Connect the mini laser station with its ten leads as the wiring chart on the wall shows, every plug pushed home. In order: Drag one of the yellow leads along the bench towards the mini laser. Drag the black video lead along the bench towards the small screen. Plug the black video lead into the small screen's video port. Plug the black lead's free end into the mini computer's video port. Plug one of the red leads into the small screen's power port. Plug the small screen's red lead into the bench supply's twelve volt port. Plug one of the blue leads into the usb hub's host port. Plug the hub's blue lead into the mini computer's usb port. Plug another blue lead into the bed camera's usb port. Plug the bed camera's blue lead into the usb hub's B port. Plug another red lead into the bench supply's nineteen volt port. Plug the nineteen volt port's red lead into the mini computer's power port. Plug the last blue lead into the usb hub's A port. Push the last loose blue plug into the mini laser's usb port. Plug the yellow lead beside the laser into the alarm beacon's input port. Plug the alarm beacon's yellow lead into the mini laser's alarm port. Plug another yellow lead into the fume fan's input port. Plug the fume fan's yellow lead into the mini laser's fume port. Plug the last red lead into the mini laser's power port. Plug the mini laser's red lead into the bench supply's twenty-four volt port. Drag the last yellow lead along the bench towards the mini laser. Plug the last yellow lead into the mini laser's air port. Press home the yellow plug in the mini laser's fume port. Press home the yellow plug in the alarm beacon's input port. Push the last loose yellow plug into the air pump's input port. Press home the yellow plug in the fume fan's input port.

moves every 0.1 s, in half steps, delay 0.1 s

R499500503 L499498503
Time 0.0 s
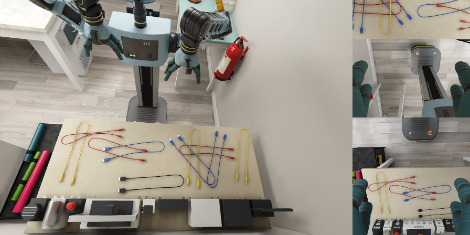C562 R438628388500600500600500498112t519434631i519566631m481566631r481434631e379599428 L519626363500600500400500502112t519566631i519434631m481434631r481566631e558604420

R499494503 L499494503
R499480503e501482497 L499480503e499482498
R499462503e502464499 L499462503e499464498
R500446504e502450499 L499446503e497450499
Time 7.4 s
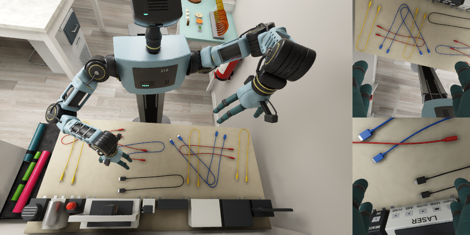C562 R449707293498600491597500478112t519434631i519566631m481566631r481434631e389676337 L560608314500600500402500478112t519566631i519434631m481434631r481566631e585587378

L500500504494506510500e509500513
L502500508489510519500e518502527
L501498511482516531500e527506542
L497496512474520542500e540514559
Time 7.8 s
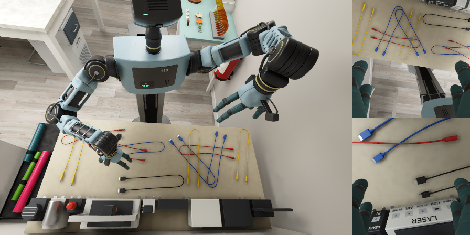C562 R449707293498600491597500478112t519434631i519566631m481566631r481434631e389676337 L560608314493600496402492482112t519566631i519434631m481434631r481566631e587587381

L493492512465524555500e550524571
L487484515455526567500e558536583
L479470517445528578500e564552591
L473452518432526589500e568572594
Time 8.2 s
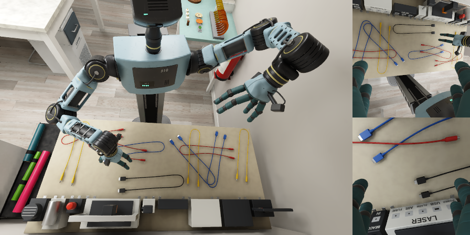C562 R449706293498600491597500478112t519434631i519566631m481566631r481434631e389676337 L557606315453585475412453506112t519566631i519434631m481434631r481566631e597593397

L469432518424520599500e568596589
L474412519418512611500e567620578
L486402516423502620500e562640559
L507424492445486629500e556658528
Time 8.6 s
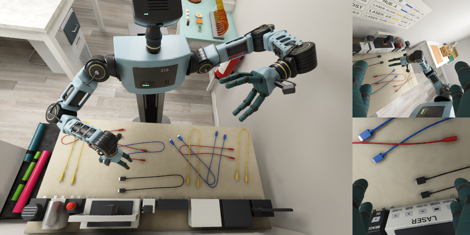C562 R449706294498600491597500478112t519434631i519566631m481566631r481434631e389676337 L551591318414523454456422544112t519566631i519434631m481434631r481566631e609611411

L536506433494468634500e546672493
R498500501 L560638364560456640500
L554780329618454641500
L509888351653458639500
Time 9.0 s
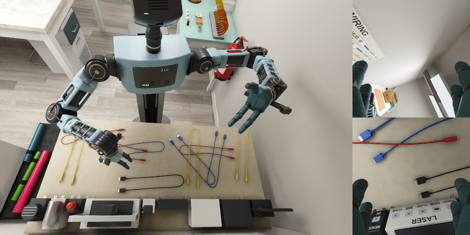C562 R449706294498600491597500478112t519434631i519566631m481566631r481434631e389676337 L560598303429469436512406532112t519566631i519434631m481434631r481566631e615633410

L440944423671464632500
L380934505674468620500e435678507
L370866557661468597500
L418768556642460567500
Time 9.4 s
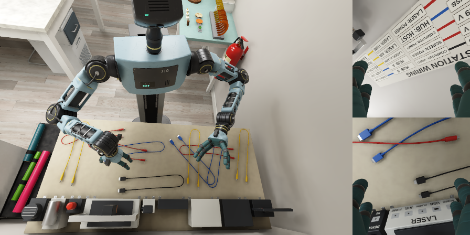C562 R449706293498600491597500478112t519434631i519566631m481566631r481434631e389676337 L551672289460507409579451462112t519566631i519434631m481434631r481566631e608669407

L490682529620454537500
L548620508605450515500
L575580508593452504500
L574548519586456498500
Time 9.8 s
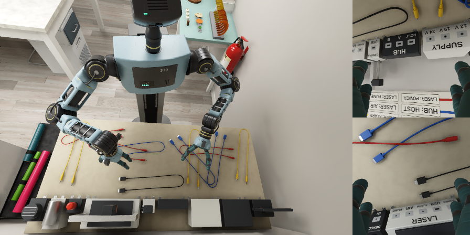C562 R449707293498600491597500478112t519434631i519566631m481566631r481434631e389676337 L550706294477560424596500471112t519566631i519434631m481434631r481566631e601681403

L565526533578460495500
L554506543571466494500
L545494547564470493500
L538484546557476494500
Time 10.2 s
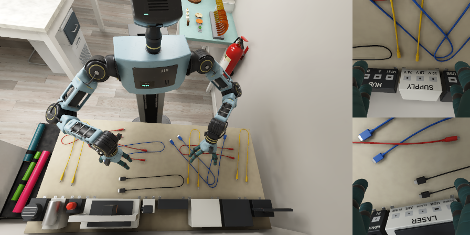C562 R449706294498600491597500478112t519434631i519566631m481566631r481434631e389676337 L561711300492589455600507496112t519566631i519434631m481434631r481566631e601680392

L530478543550482493500
L525476537541486493500
L519476531532490493500
L514480524522492496500
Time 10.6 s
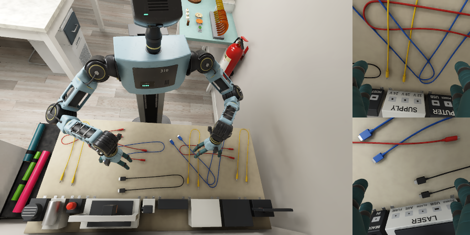C562 R449706293498600491597500478112t519434631i519566631m481566631r481434631e389676337 L566709308498598482600503508112t519566631i519434631m481434631r481566631e600678384

L510486515513494496500
L506492508
hold
L501498502502500499500
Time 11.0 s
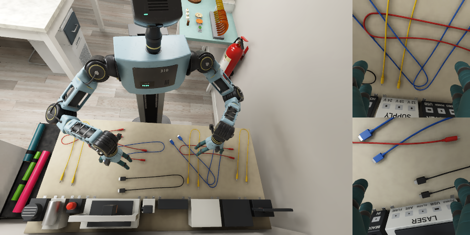C562 R449706293498600491597500478112t519434631i519566631m481566631r481434631e389676337 L568706311501599490599500512112t519566631i519434631m481434631r481566631e600677381

hold
hold
hold
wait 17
L530506521500488500500t500495500i500505500m500505500r500495500e529472528
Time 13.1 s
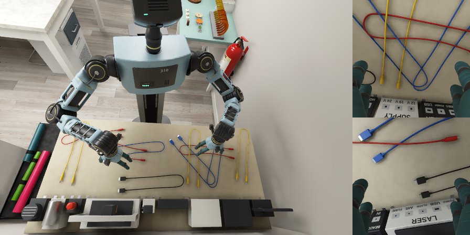C562 R449706293498600491597500478112t519434631i519566631m481566631r481434631e389676337 L568706310501600491599500512112t519566631i519434631m481434631r481566631e600677380

L561514539503474501500t500488500i500512500m500512500r500488500e546456558
L597524562503460501500t500488500i500512500m500512500r500488500
L616528573504450503500t500489500i500511500m500511500r500489500
L627530578504446503500t500489500i500511500m500511500r500489500
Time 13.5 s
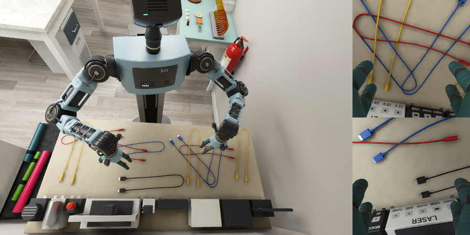C562 R449707293498600491597500478112t519434631i519566631m481566631r481434631e389676337 L576709316502600492597500524097t519556631i519443631m481443631r481557631e606671389

L629530582505444502500t500489496i500511498m500511498r500489498
L629530582505444502500t500489490i500511493m500511493r500489493
Re502502499 L628530580505446502500t500485484i500512487m500512487r500488487e523312547
L626528576504446500500t500485484i500516483m500516483r500484483
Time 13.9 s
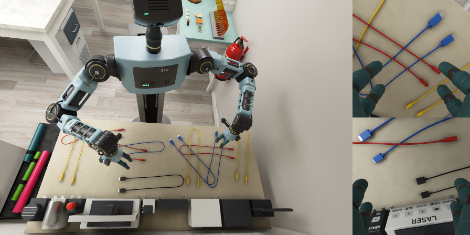C562 R449706294498600491597500478112t519434631i519566631m481566631r481434631e389676337 L599715330502600495583501555070t519542628i519456630m481456630r481544630e614653407

L631526576503444501500t500488488i500514485m500514485r500486485
L632524578503444501500t500491492i500510489m500510489r500490489
L633526580503444501500t500492496i500508493m500508493r500492493
L631528581503444501500t500491498i500508496m500508496r500492496
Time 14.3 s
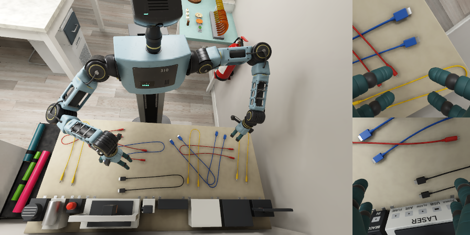C562 R449707293498600491597500478112t519434631i519566631m481566631r481434631e389676337 L621720343502600498561501580038t519526611i519472613m481472613r481528613e614626410

L626530581502446504500t500495499i500510498m500510498r500490498
L610526571501452502500t500497500i500503499m500503499r500497499
L587520555503462501500t500495497i500507496m500508496r500492496
L551512535502476499500t500498500i500503500m500503500r500497500
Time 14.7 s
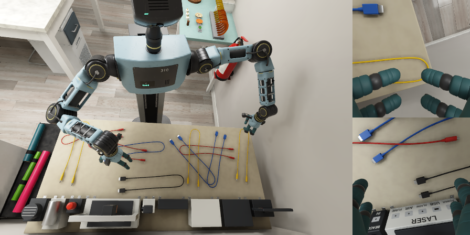C562 R449706294498600491597500478112t519434631i519566631m481566631r481434631e389676337 L644725357500600499531501595021t519518609i519481609m481481609r481519609e613625411

Lt500495498i500509496m500508496r500491496
L503500505t500501502i500501502m500500502r500500502
Lt500501501
hold
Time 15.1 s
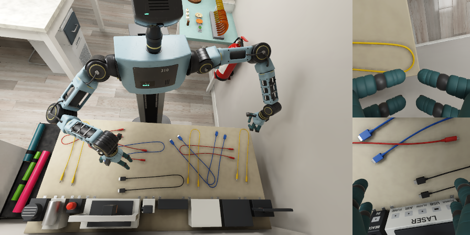C562 R449706293498600491597500478112t519434631i519566631m481566631r481434631e389676337 L651727361500600499521501598011t519514608i519487607m481486607r481513607e614627412

hold
hold
L496498502
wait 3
L486522507504500513500i500501500m500501500r500499500
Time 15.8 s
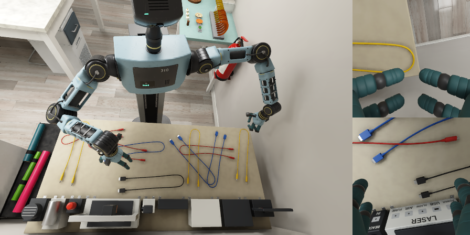C562 R449706294498600491597500478112t519434631i519566631m481566631r481434631e389676337 L651727361500600500521500598016t519516609i519484609m481484609r481516609e614627412

L477546511506500526500t500498499i500504498m500504498r500496498
L473570513507500532500t500499500i500501500m500501500r500499500
L478578511507500528500t500497498i500505497m500505497r500495497
L484576508504500518500t500500501i500500501m500500501r500500501
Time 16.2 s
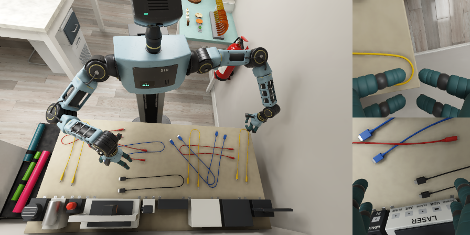C562 R449706294498600491597500478112t519434631i519566631m481566631r481434631e389676337 L648734362488599502521500598012t519515608i519487608m481486608r481514608e615636411

L489564505t500499501i500499501
L493540504
hold
hold
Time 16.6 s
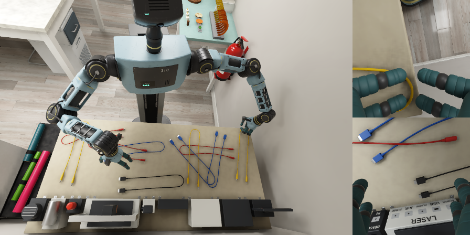C562 R449706293498600491597500478112t519434631i519566631m481566631r481434631e389676337 L646746363480598504521500598012t519514609i519486609m481486609r481514609e614651409

hold
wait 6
L499498503
L499502503
L498504501
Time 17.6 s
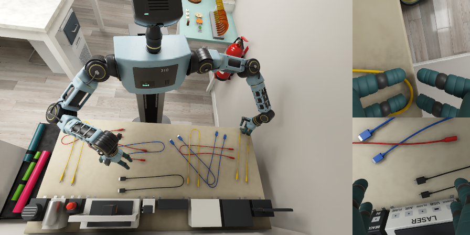C562 R449706294498600491597500478112t519434631i519566631m481566631r481434631e389676337 L646746363480598504521500598012t519514609i519486609m481486609r481514609e614651409

L498506501
L498506501
L498506501
L498506501
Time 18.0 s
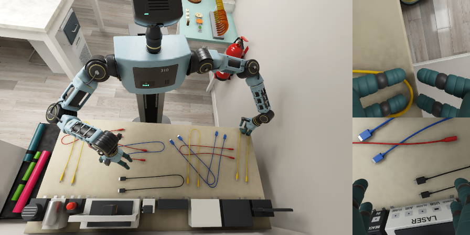C562 R449706294498600491597500478112t519434631i519566631m481566631r481434631e389676337 L646747363480598504521500598012t519514609i519486609m481486609r481514609e614652409

L498506501
L498506501
L496508502
L498498501
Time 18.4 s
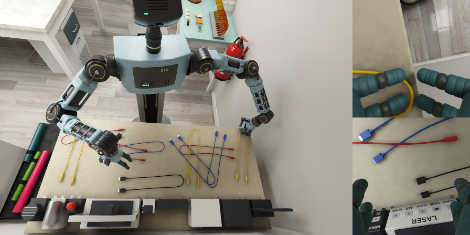C562 R449706294498600491597500478112t519434631i519566631m481566631r481434631e389676337 L646748363481598504521500598012t519514609i519486609m481487609r481514609e613653409

hold
Lm500499501r500501501
Lm500499501
L497498504
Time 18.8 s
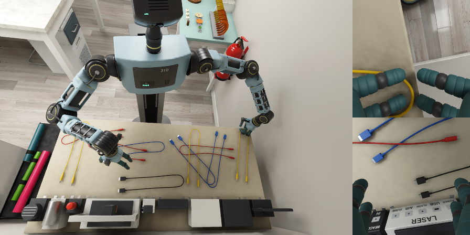C562 R449706293498600491597500478112t519434631i519566631m481566631r481434631e389676337 L646748363481598504521500598012t519514609i519486609m481486609r481514609e613653409

hold
Lt500495500i500505500m500505500r500495500
hold
Lt500495500i500505500m500505500r500495500
Lt500495500i500505500m500505500r500495500
L496500502t500495500i500505500m500505500r500495500
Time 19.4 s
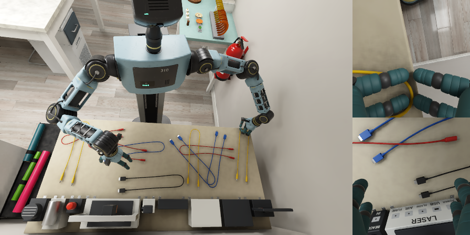C562 R449706294498600491597500478112t519434631i519566631m481566631r481434631e389676337 L646748363480598504521500598002t519509609i519491609m481491609r481509609e613653409

L496502502t500499500i500501500m500501500r500499500
Lt500497498i500504497m500504498r500496498
Lt500494495i500509493m500508494r500492494
Lt500492493i500513490m500512491r500488491
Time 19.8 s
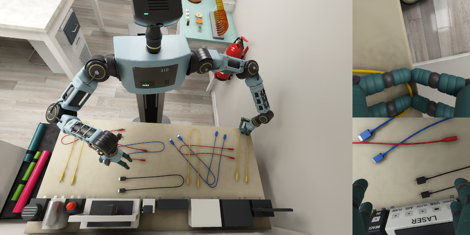C562 R449706294498600491597500478112t519434631i519566631m481566631r481434631e389676337 L646748363481598504521500598000t519506609i519493609m481494608r481507608e613653409

Lt500492494
hold
hold
R468516507502500499500e464474518 L498496501
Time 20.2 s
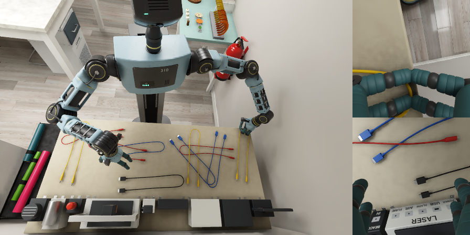C562 R449706294498600491597500478112t519434631i519566631m481566631r481434631e389676337 L646748363481598504521500598000t519505608i519494608m481494608r481506608e613653409

R435536514506500499500e433452540 L498490501
R397558521510500497500e412432565 L497478499
R379568526512500497500 L494466496
R383564524510500497500 L493456490
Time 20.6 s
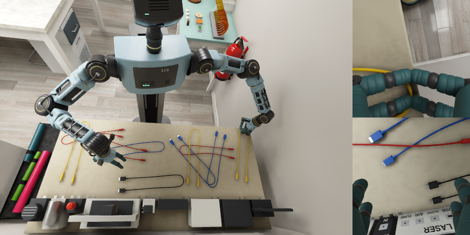C562 R438713296499600495597500478112t519434631i519566631m481566631r481434631e380670343 L646747363480598504521500598000t519505608i519494608m481494608r481506608e614652409

R401552521508500498500 L491448482
R439532512 L493442472
R470514506 L491436462500502500500
L488428452
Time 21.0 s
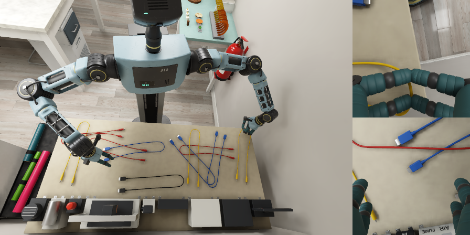C562 R423722299500600499597500478112t519434631i519566631m481566631r481434631e369656352 L645737359481598504521500598000t519505608i519494608m481494608r481506608e614647410

L485420447
L481410438
L477404431497502499500
L475402421488502495500
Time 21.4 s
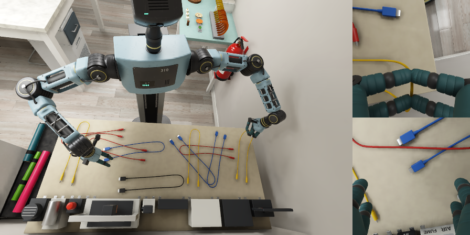C562 R422722299500600499597500478112t519434631i519566631m481566631r481434631e369655353 L642723349481598504522500597000t519505608i519494608m481494608r481506608e615644409

L473404413480502490500
L472406407473502486500
L471408400470502488500
L471410399469502491500
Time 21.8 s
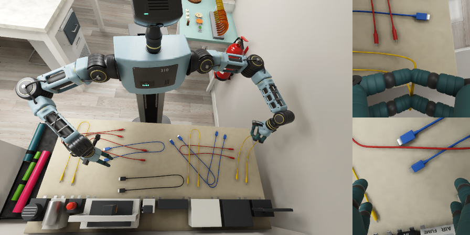C562 R422722299500600499597500478112t519434631i519566631m481566631r481434631e369655353 L638707333487599493524510597000t519505608i519494608m481494608r481506608e615644407

L470412397470502493500
L470410397469502495500
L469408400467502496500
L471406405467504496500
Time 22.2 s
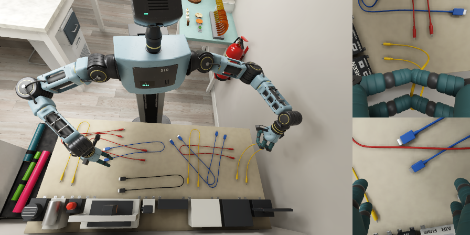C562 R422722299500600499597500478112t519434631i519566631m481566631r481434631e369655353 L633691314491597476526526593000t519505608i519494608m481494608r481506608e614650401

L473404413466508494500
L473404422465512493500
L470404430467514492500
L467406441468520489500
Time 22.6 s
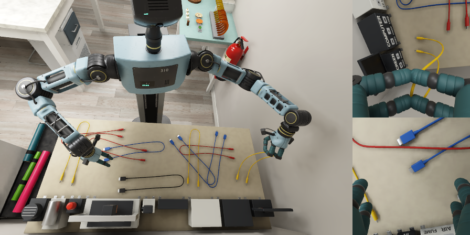C562 R422722299500600499597500478112t519434631i519566631m481566631r481434631e369655353 L629674298493590458532542585000t519505608i519494608m481494608r481506608e613653391

L462412450471524487500
L456418459472528485500
L450426466476530483500
L442432477479534479500
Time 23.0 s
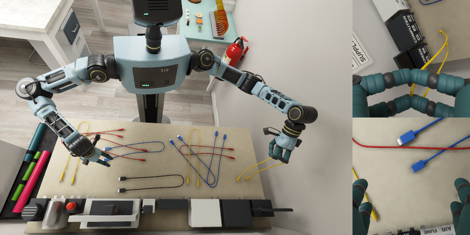C562 R422722299500600499597500478112t519434631i519566631m481566631r481434631e369655353 L621657288493582443550553569000t519505608i519494608m481494608r481506608e612652384

L435440485484540477500
L428450495491544473500
L421458498497546470500
L412468503500550469500
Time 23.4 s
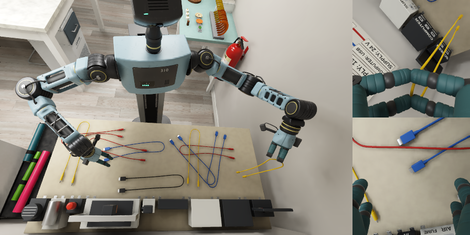C562 R422722299500600499597500478112t519434631i519566631m481566631r481434631e369655353 L611649286491579440570548553000t519505608i519494608m481494608r481506608e611651381

L404476504499552467500
L398484505498554470500
L395490504497554470500
L395494504498554472500
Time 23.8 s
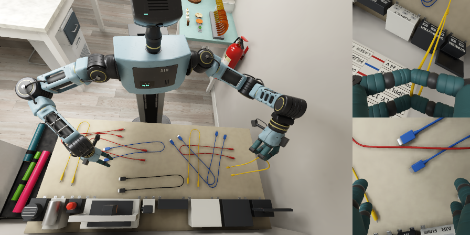C562 R422722299500600499597500478112t519434631i519566631m481566631r481434631e369655353 L594645286488581443591532527000t519505608i519494608m481494608r481506608e609650376

L395498504496554473500
L402498504497550475500
L410498502496548478500
L420498501495542480500
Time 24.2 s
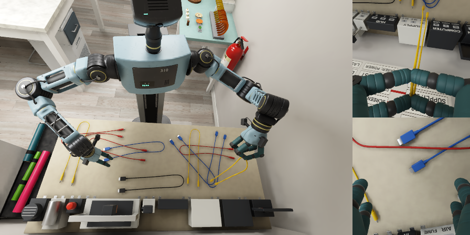C562 R422722299500600499597500478112t519434631i519566631m481566631r481434631e369655353 L574645286484582446599515493000t519505608i519494608m481494608r481506608e606650368

L429498501494538483500
L439498503495532485500
L447498501497528488500
L456498501496522491500
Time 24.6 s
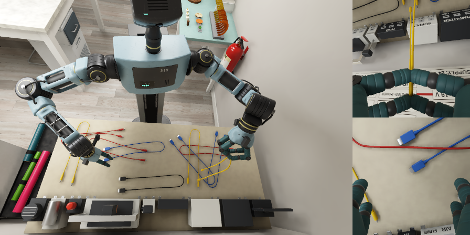C562 R422722299500600499597500478112t519434631i519566631m481566631r481434631e369655353 L562644286481583447596504472000t519505608i519494608m481494608r481506608e603650363

L465500501496518493500
L475500503497514495500
L484498503498510496500
L492498502
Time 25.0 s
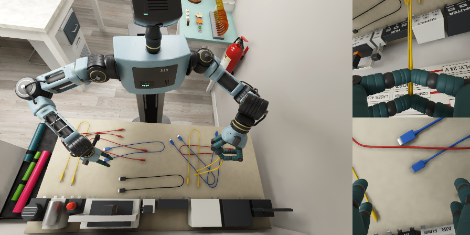C562 R422722299500600499597500478112t519434631i519566631m481566631r481434631e369655353 L557644286479583448593500463000t519505608i519494608m481494608r481506608e601650361

hold
hold
hold
hold
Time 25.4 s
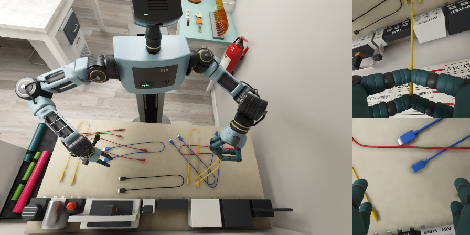C562 R422722299500600499597500478112t519434631i519566631m481566631r481434631e369655353 L556644285479583448593500462000t519505608i519494608m481494608r481506608e601650361

hold
L503500505
R500500504
hold
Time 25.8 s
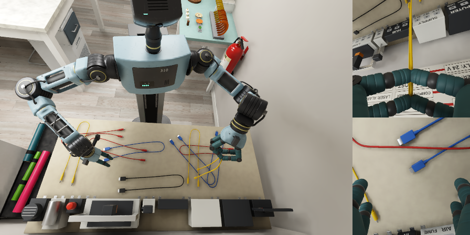C562 R422722299500600499597500478112t519434631i519566631m481566631r481434631e369655353 L556644286479583448593500463000t519505608i519494608m481494608r481506608e601650361

hold
hold
hold
hold
